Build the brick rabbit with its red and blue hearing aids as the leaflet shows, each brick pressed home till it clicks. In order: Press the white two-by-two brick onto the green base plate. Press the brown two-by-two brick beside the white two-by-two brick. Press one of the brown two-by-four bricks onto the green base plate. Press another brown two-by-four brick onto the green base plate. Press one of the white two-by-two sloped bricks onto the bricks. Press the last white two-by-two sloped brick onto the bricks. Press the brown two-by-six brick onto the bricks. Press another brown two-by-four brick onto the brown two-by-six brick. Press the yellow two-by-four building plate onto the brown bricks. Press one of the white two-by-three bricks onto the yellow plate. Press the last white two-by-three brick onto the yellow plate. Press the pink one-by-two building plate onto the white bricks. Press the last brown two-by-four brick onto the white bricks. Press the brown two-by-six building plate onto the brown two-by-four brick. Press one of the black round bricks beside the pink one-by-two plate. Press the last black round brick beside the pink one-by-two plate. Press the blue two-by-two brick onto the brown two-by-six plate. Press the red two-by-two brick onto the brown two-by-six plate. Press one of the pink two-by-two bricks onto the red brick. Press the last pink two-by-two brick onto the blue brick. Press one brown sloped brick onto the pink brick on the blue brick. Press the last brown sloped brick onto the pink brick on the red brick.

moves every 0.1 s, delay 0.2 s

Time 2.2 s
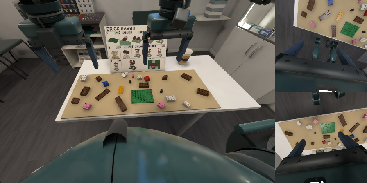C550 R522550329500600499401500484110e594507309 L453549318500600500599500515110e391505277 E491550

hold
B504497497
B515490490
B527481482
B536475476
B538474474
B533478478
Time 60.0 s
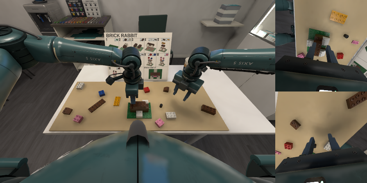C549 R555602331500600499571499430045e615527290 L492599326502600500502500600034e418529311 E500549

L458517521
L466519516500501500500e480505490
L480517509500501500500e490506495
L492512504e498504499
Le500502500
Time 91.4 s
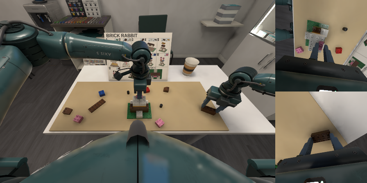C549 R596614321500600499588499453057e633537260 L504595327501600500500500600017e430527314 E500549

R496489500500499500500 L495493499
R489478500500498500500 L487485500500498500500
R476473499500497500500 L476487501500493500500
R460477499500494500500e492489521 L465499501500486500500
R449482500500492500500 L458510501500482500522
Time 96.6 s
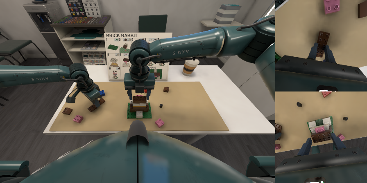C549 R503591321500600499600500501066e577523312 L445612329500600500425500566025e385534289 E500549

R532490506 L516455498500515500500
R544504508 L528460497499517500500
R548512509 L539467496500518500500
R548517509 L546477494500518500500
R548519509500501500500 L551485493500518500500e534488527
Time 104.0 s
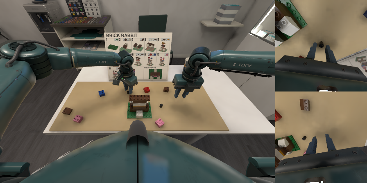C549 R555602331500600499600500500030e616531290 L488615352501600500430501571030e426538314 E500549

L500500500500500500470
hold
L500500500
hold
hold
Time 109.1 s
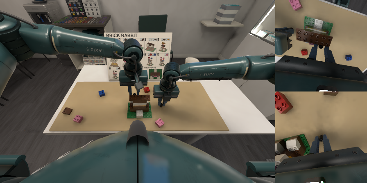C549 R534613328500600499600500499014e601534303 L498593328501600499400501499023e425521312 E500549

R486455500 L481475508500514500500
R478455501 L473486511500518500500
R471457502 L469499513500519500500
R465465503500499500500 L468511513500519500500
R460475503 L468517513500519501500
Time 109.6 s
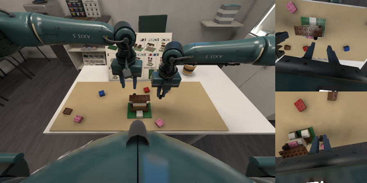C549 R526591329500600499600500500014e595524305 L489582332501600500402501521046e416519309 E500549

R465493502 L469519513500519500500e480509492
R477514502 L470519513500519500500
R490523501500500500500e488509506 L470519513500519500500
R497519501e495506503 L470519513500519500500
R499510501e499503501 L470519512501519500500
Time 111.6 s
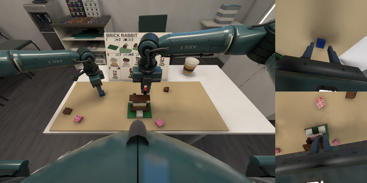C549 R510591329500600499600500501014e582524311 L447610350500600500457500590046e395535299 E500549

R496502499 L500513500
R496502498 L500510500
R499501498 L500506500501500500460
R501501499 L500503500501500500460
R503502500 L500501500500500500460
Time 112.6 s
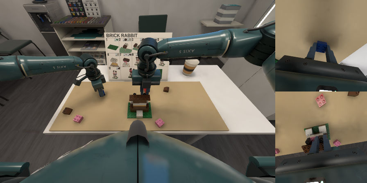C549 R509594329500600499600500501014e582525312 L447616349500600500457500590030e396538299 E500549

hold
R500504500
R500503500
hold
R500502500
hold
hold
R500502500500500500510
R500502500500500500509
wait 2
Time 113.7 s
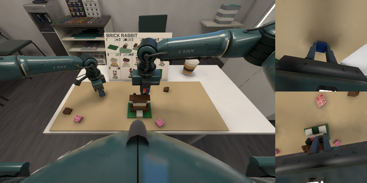C549 R509594329500600499600500501023e581525312 L447616349500600500457500590030e396538299 E500549

R500499500 L500499500
R500497500 L500496500
R501491501 L501488499
R503482502500499500500 L503476498500501500500
R511479507500497500522 L508466496500504500500
R523485514500494500500 L515461492500507500500e502479500
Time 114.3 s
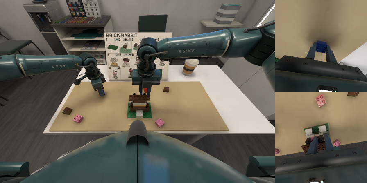C549 R510592329500600499600500501023e582523311 L448613349500600500457500590030e395535299 E500549

R532498521500492500500 L524462487499509500500
R536512523500491500500 L532467482499510500500
R536522523500491500500 L538474478500510500500
R536526523500491500500 L542480476500510500500
R534524522500491500500 L545483475500510500500
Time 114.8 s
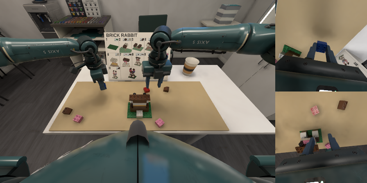C549 R524590338500600499599500514045e593526307 L459594343500600500470500596030e399526300 E500549

R530521520500492500500e511508495 L545484475499510500500
R523516516500493500500 L545484475500510499500
R515511510 L545485475500510499500
R508506505500498499500 L542488476500510500500
R504502502 L537493479500509500500
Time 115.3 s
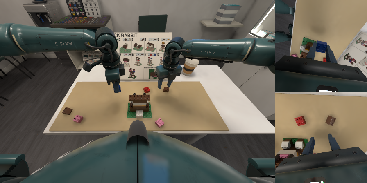C549 R539601348499600499596501528045e599531305 L482585329501600500488500599030e412521307 E500549

L526500485499506500500
L513506493e511500504
L504508498500500499500e503500501
hold
hold
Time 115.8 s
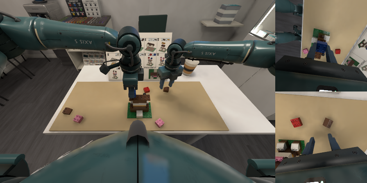C549 R540602349500600499596500529045e599531304 L496584321500600499499501600030e422520311 E500549

hold
L499504500
L498508500
L500507500
L503503501
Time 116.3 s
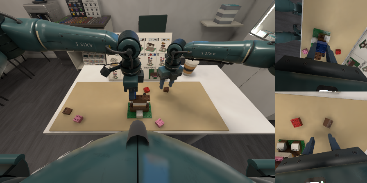C549 R540602349500600499596500529045e599531305 L496587321501600500499500600030e421521311 E500549

L503501501
L502500502
L499500501
L497501500
L497504499
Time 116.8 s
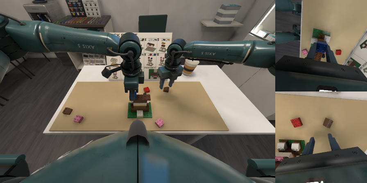C549 R540602349500600499596500529045e599531305 L496587322501600500499500600030e422521311 E500549

L499508500
L499510500
L499511500
L498510500
R500501501 L498509500
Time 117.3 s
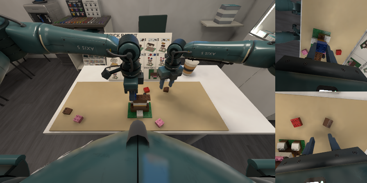C549 R540602349500600499596500529045e599531305 L496588322501600500499500600030e422522312 E500549

L498506500
L498503500
L498502500
hold
hold
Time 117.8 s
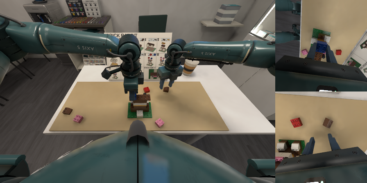C549 R540602349500600499596500529045e599531305 L496588321502600500499500600030e421522311 E500549

L499502500499500501510
L499502500499500501509
L499502500
hold
R497501501 L500499500
R492502502 L500497500
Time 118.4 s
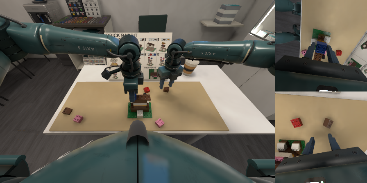C549 R540602349500600499596500529045e599531305 L496588321501600499499501600039e422522311 E500549

R484504505 L498489500
R474506508 L495478499501501500500
R466508511 L484477497501502500506
R460510512 L469486494500504500500
R461511512 L457499491499505500500
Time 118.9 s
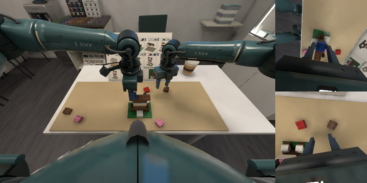C549 R532604351500600499596500529045e589533310 L494582321501600500500500600039e418519309 E500549

R466511510 L453512490500506500500
R477510507501500501500 L453520490500506500500
R489509504 L453523491500506500500e458512473
R497506502 L453523491500506501500
L453522491500506501500
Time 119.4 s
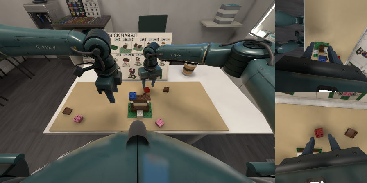C549 R516610356500600499596500529045e575537314 L472586317501600500510500600045e396523298 E500549

L453523490499506501500
L453523490499506500500
L453522490500506500500
L453522490500506501500
L456522491500506501500
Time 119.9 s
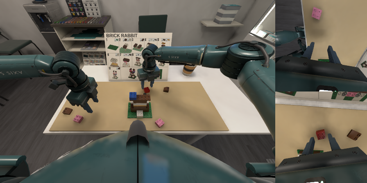C549 R515611356500600499596500529045e575538314 L447598312501600500521500598045e377532278 E500549

L461521492500505500500
L471517494500503500500
L485513497
L495509500
hold
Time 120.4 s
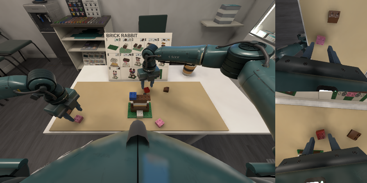C549 R515611356500600499596500529045e575538314 L428608308501600500529499596045e370537261 E500549

hold
hold
hold
R500506500
R499512499
R500515499
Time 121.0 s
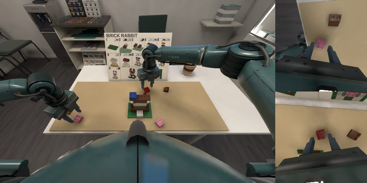C549 R515611356500600499596500529045e575538314 L427610308501600500529500596045e370537261 E500549

R500513500
R500510501
R500507500
hold
hold
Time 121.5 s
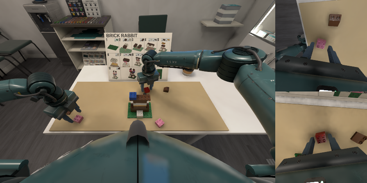C549 R515617356500600499596500529045e574541314 L427610308501600500529499596045e370537261 E500549

hold
R500500501500500500460
R500500501500500500460
R500500500500500500460
R500500499500500500466
R500500500
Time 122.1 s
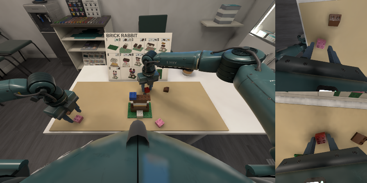C549 R515618356500600499596500529031e574541314 L427610308501600500529499596045e370537261 E500549

hold
hold
hold
R500497500
R500493499500499500500
R500483498500497500500
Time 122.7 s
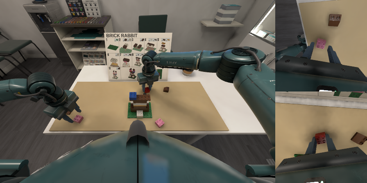C549 R515617356500600499596500529030e574541314 L427610308501600500529500596045e370537261 E500549

R500473496500493500500
R499466492500484500500
R498464488500475500500
R498466483500471500500
R498468478499470500500
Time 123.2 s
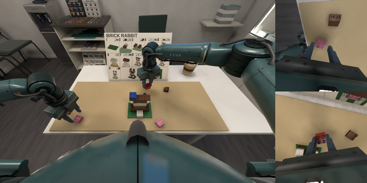C549 R515603353500600500587500550030e577534314 L427610308501600500529500596045e370537261 E500549

R497472473499470500500
R497475471500471500500
R497478468500471499500
R497479467499471500500e508486495
R496480466499471500500
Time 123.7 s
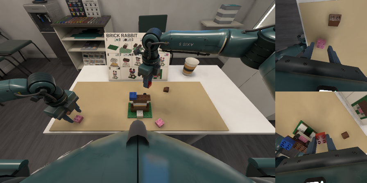C549 R513589339500600500549500587030e583526311 L427610308501600500529500596045e370537261 E500549

R496483467499472500500
R497494470500474500500
R498504477500479500500
R498510487499488500500
R499510495
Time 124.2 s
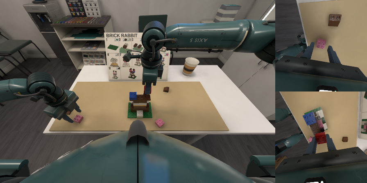C549 R512583323500600499502501600030e586523310 L427609308501600500529499596045e370537261 E500549

R500507499
hold
hold
hold
R501505500
R502508499
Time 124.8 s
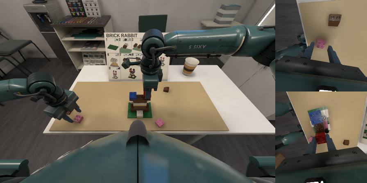C549 R511586322500600498499502600030e586524310 L427609308501600500529499596045e370537261 E500549

R499507499
R496502500
R497502501
R498500502
R501500501
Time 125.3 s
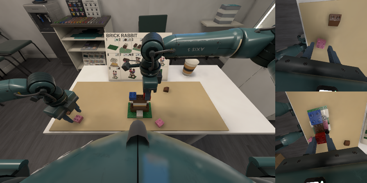C549 R511588322500600499499501600030e585525310 L427610308501600500529499596045e370537261 E500549

R503501500
R503504499
R501508500
R500511500500501499500
R501511500
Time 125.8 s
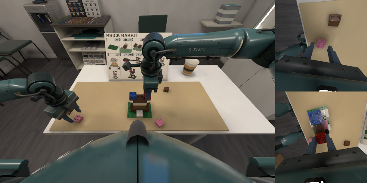C549 R511588322499600499499501600030e586526310 L427609308501600500529499596045e370537262 E500549

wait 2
R501506500
R501503500
hold
R501502500
hold
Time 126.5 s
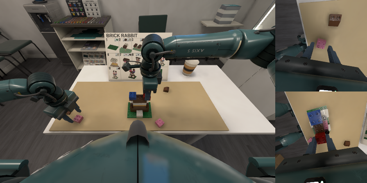C549 R511588322499600499499501600030e586526310 L427609308501600500529499596045e370537262 E500549

hold
R501502500500500500510
R501502500500500500509
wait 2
R500497500
R500491500
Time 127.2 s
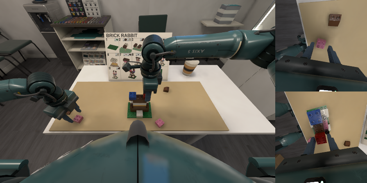C549 R512589322499600499499501600039e586526310 L427609308501600500529499596045e370537261 E500549

R501481498500498500500
R504470495500494500500
R511472487500489499506
R520487475500485499500
R526507469500483500500e527502487
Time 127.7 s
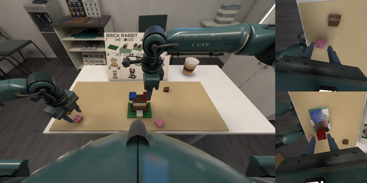C549 R513580321499600499494501600040e588521308 L427609308501600500529499596045e370537261 E500549

R527523469499482500500e528509487
R523532473499482500500 Le501497500
R517537479500483500500 L500500500
R512539485500484500500
R508539490499485500500
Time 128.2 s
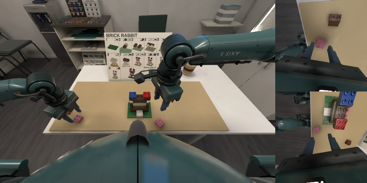C549 R525588306500600499463501593045e601527303 L427610308501600500529499596045e370536262 E500549

R504536495500487500500
R501533498500489500500
R500526500500493500500
R500517501500497500500
R500509501
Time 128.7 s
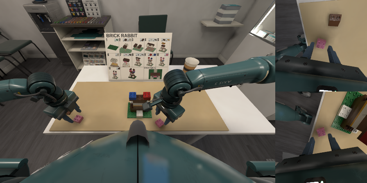C549 R528607302500600499442501581045e602537303 L427610308501600500529499596045e370536262 E500549

hold
hold
hold
R500505500500501500500
R499511500
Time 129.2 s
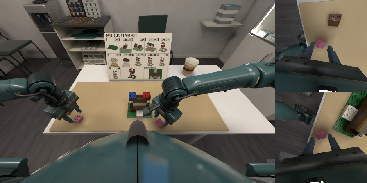C549 R528610302500600499441501580045e602539303 L427610308501600500529500596045e370536262 E500549

R499514500500501500500
R500513500
R501510500
R500506500
hold
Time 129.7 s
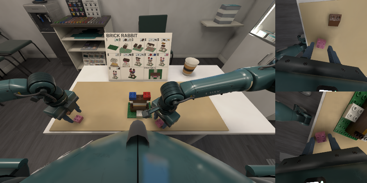C549 R528616302500600499442501581045e601542303 L427610308501600500529500596045e370536262 E500549

R500501500
R500500500500500500460
R500500500500500500460
R500500500500500500460
hold
